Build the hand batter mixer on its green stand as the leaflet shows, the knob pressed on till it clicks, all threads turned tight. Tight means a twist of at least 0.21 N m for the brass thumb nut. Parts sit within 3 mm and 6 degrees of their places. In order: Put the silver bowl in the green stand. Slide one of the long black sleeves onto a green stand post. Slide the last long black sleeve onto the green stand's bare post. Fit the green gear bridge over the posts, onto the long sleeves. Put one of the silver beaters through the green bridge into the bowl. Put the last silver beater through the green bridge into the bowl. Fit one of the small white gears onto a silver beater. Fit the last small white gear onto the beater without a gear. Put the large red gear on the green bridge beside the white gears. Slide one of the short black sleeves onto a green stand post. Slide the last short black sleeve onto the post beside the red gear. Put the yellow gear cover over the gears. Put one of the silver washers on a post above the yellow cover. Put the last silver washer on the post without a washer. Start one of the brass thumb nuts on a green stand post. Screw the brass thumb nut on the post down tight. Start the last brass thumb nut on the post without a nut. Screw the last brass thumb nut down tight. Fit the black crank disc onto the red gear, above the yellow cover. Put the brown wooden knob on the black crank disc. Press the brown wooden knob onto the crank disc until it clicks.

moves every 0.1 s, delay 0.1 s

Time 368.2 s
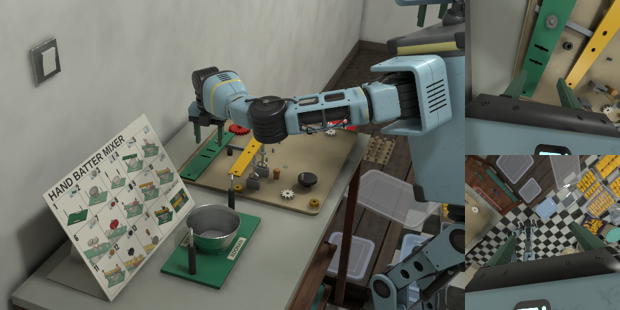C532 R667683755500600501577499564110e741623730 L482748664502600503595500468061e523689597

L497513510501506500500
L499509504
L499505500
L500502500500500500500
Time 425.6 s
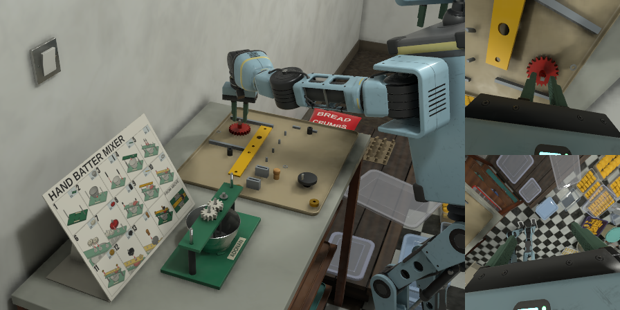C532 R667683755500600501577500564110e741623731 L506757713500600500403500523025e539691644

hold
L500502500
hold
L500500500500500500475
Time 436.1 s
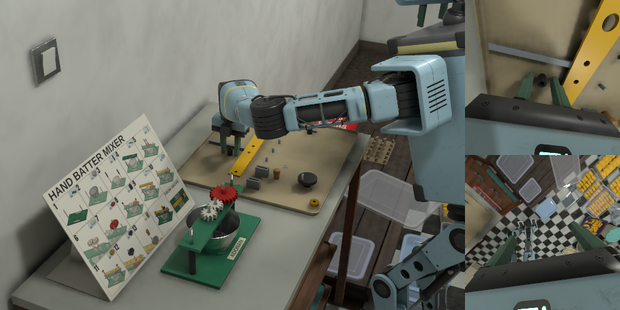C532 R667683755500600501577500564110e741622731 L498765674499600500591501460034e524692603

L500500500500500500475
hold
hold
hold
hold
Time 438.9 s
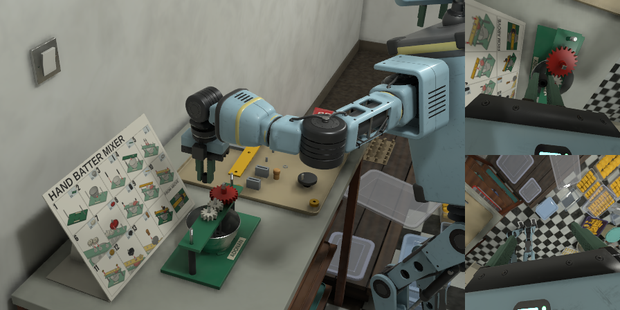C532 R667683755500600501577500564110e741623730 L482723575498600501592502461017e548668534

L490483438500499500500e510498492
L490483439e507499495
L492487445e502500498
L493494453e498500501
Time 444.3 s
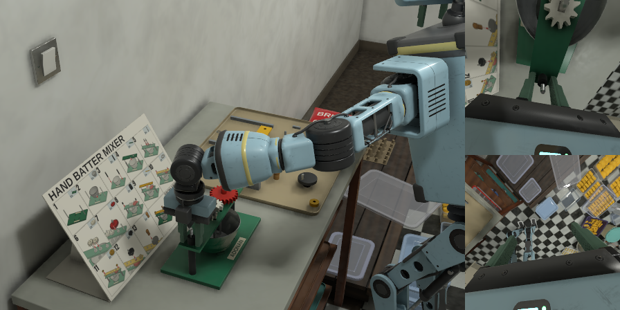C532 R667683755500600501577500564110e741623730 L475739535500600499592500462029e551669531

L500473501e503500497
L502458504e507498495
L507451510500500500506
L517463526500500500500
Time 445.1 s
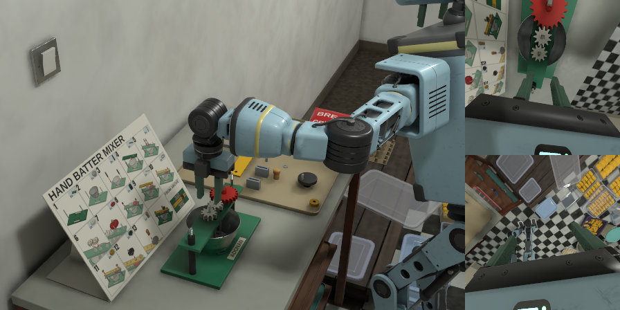C532 R667683755500600501577500564110e741622731 L487719553499600498592500460035e559665526

L535513554501502499500e503502498
L534512554e498500501
L534514554500502499500e492501505
L534514555e486502509
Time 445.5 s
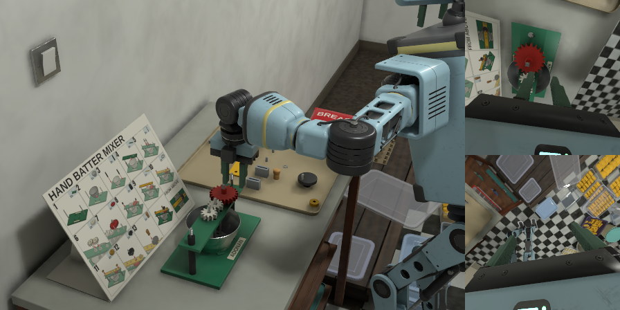C532 R667683755500600501577499564110e741623730 L502724576499600498591500458035e560666525

L534513555501502499500e481504513
L533513555501502499500e477505516
L531512554e472508522
L530513555500502500500
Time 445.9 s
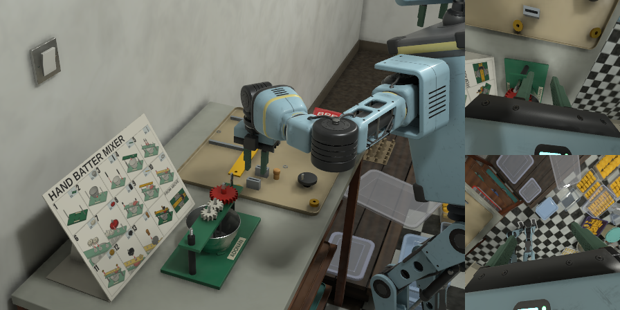C532 R667683755500600501577500564110e741623730 L517730599499600498589500455035e553667530

L529512555
L529513555500502500500
L528512556
L527512557501502500500
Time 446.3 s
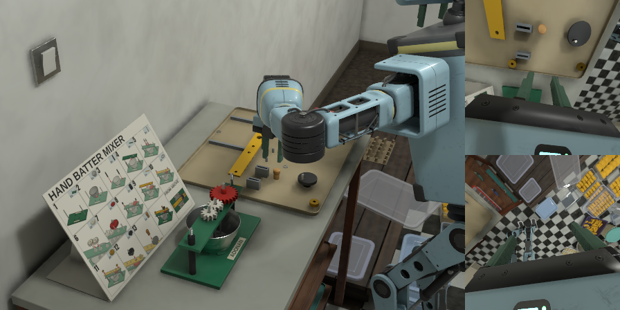C532 R667683755500600501577499564110e741622731 L530735623499600498588500453035e538672545

L526512557
L525512557500502500500
L525512557500502500500
L524512557500502500500e487514566
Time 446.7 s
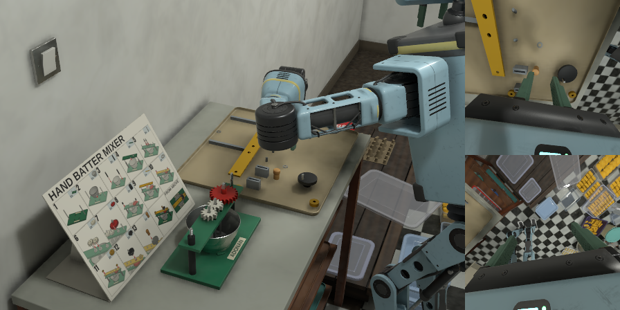C532 R667683755500600501577499564110e741622730 L541741648499600498587500451035e525679570

L523513558500502500500e492511566
L523512559501502500500
L523512559501502500500
L523512558501502500500
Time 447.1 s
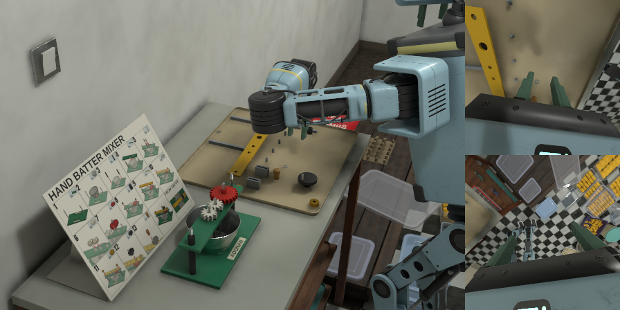C532 R667683755500600501577499564110e741623731 L552746673499600498586500448035e522685599

L523513558
L522512556500502500500
L520512553
L516513542501502500500
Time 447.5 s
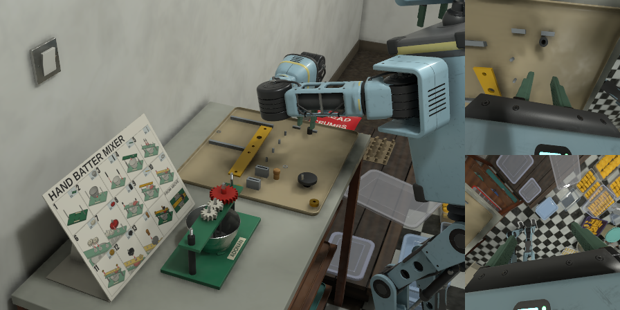C532 R667683755500600501577499564110e741623730 L562751697499600498584499446035e529691625

L511514529
L505512515
L501509506
L499505501
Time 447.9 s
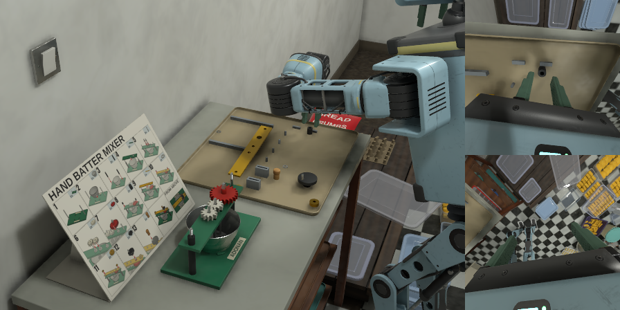C532 R667683755500600501577500564110e741623730 L566757708499600498584500445035e536694638

hold
hold
hold
hold
L500509500
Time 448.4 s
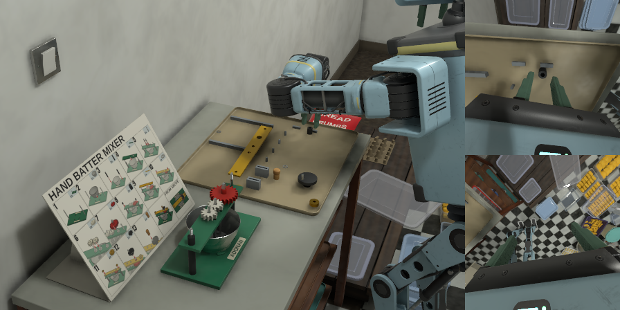C532 R667683755500600501577500564110e741623730 L566757708499600499583500445035e536694638

L500518499
L500519499
L499512500
L500506500
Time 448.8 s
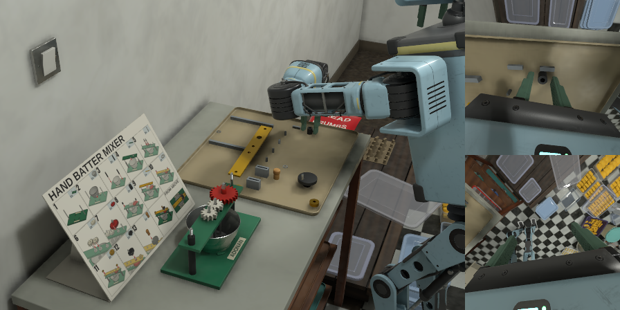C532 R667683755500600501577500564110e741623731 L566764708499600499583500445035e537697638

hold
hold
L500500500500500500475
hold
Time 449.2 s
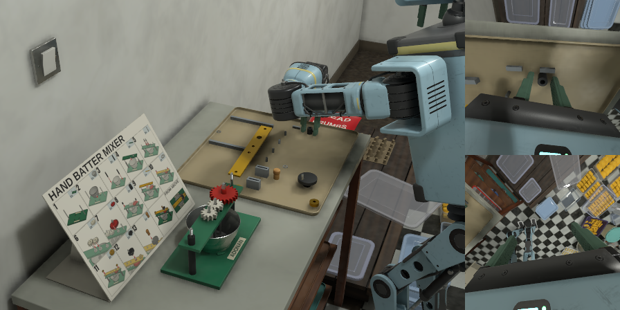C532 R667683755500600501577500564110e741623730 L566765708499600499583500445032e538698638

hold
hold
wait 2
L500488500
L499475498
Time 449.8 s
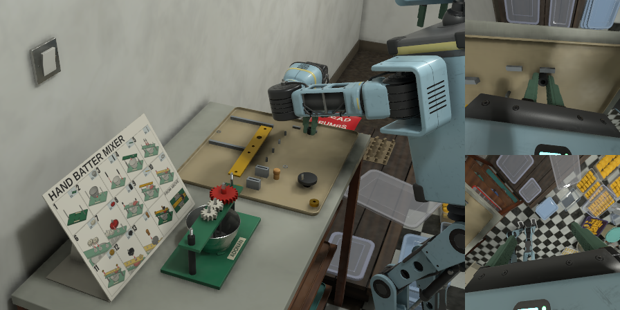C532 R667683755500600501577500564110e741623730 L566765708499600499583500445017e538698638

L492464488
L485462474500499500500
L478468460500498500500e476480460
L473478451500498499500
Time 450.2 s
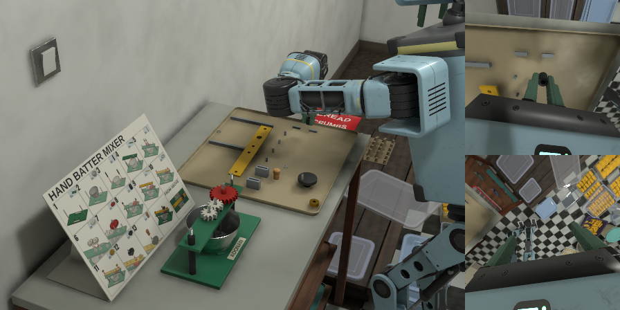C532 R667683755500600501577500564110e741623730 L563751703499600500584501445017e532692632

L470482448499497499500
L470483447499497500500
L471482447499498500500
L471482447500498500500
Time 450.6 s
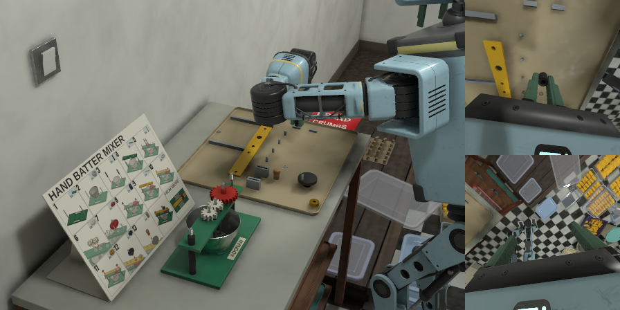C532 R667683755500600501577500564110e741623730 L550742681499600500586500449017e523685609

L470482448500497500500
L470483448499497500500
L471482448499498500500
L471482448500498500500
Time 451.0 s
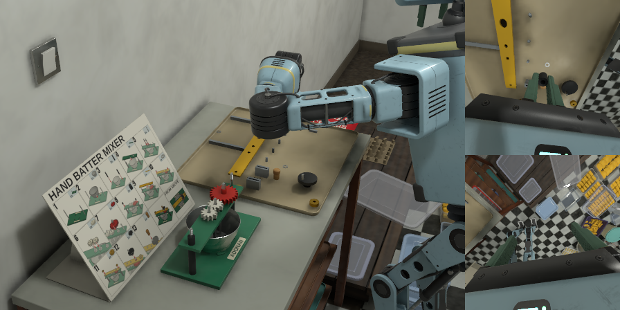C532 R667683755500600501577500564110e741623731 L537734659499600500588500452017e522680583

L471482448500497500500
L470482447
L470482448500498500500
L471483448500497500500
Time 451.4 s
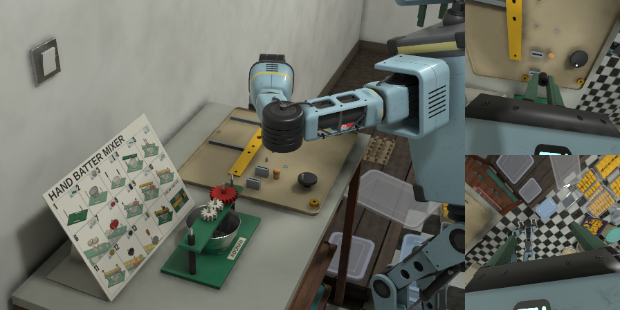C532 R667683755500600501577500564110e741623731 L524726636499600500589501455017e529674559

L471483448499497500500
L470482448499497500500
L471482448500497500500e522496473
L471483449500498500500e521499477
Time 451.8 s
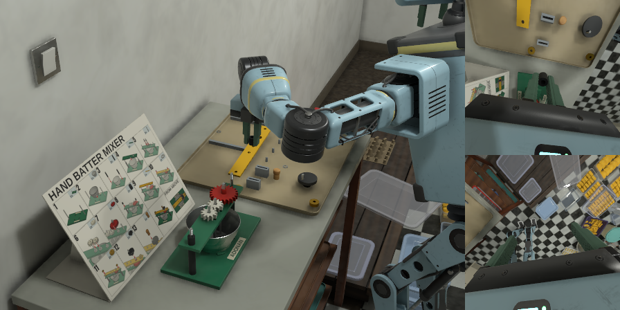C532 R667683755500600501577500564110e741623730 L513720616499600499591500458017e540670542

L474488454500498500500
L479496463
L488507479
L495514492
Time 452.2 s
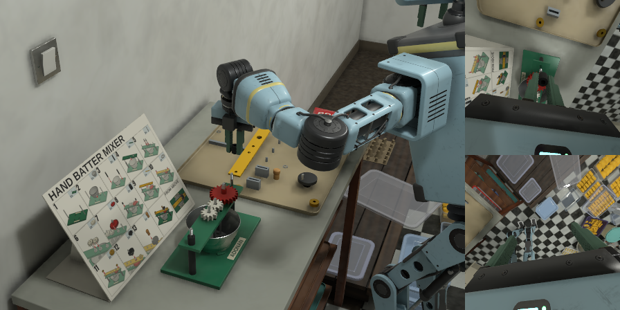C532 R667683755500600501577500564110e741622730 L500714594500600500592500461017e548669534

L499513499
L500508500500499500500
hold
L500501500
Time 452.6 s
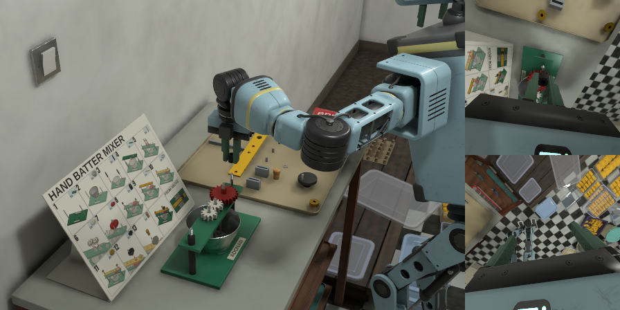C532 R667683755500600501577500564110e741622731 L499719592499600499592500462017e549669533

hold
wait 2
L500509500499500500500
L500517500
L500519500499500501500
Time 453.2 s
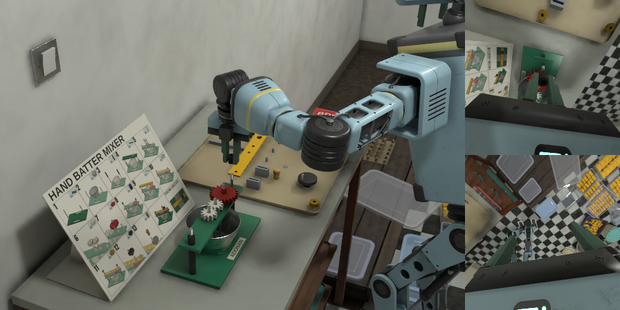C532 R667683755500600501577500564110e741622730 L499719592499600499592500462017e549669533

L501515500
L501509499
hold
hold
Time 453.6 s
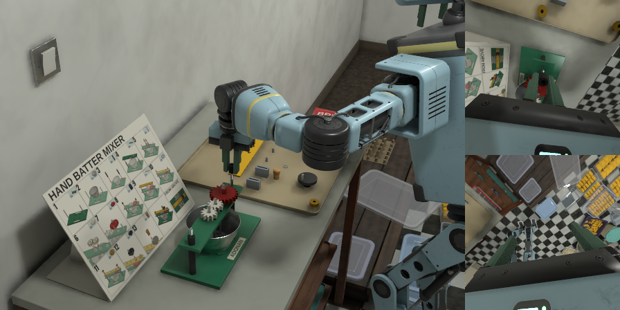C532 R667683755500600501577500564110e741622730 L499726592499600498592500462017e549669533

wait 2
L499501501
L499503501
L500505500
L500505500
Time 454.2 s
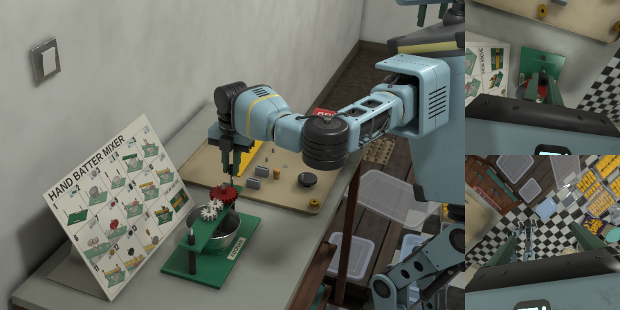C532 R667683755500600501577500564110e741622730 L499728592499600498592501462017e549669533

L500500500
hold
hold
hold
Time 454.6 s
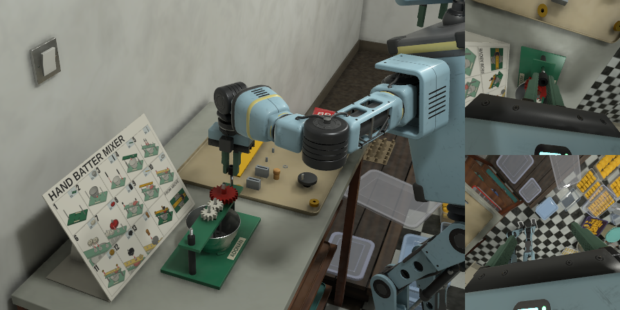C532 R667683755500600501577500564110e741622730 L499728592499600498592501462017e549669533

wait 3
L500500501
L500501502
hold
L499501501
L498501500
L498501499
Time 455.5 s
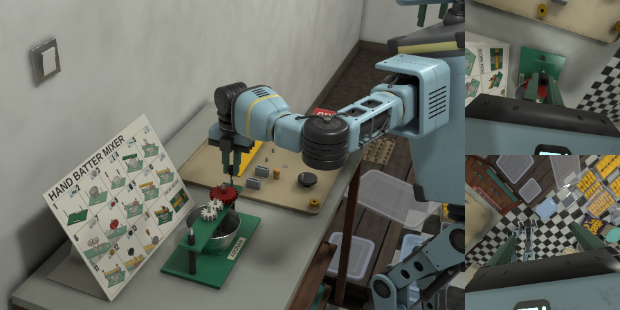C532 R667683755500600501577500564110e741622730 L499728592499600498592500462017e548669534

L499501499
L500501499
hold
L501501499
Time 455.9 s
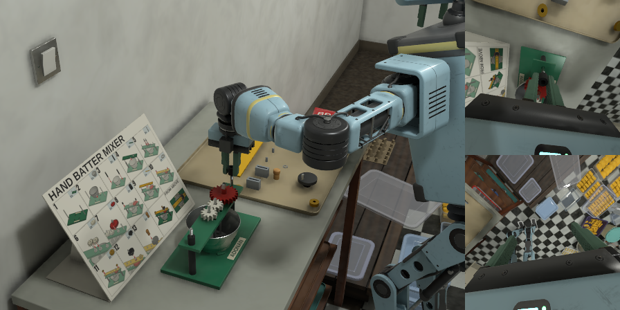C532 R667683755500600501577500564110e741622730 L499728592499600498592500462017e549668533

L502501500
L501501502
L500501502
L499501502
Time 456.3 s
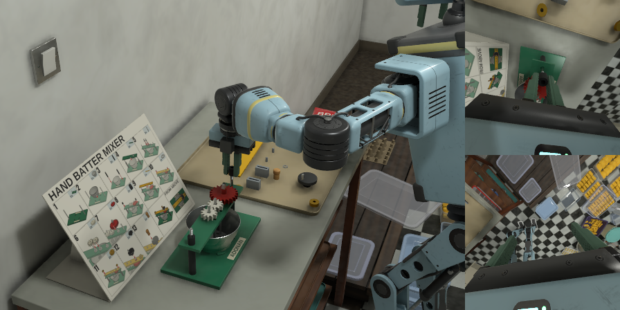C532 R667683755500600501577500564110e741622730 L499728592498600498592501462017e549668533

L499501500
L499501500
hold
L500501500
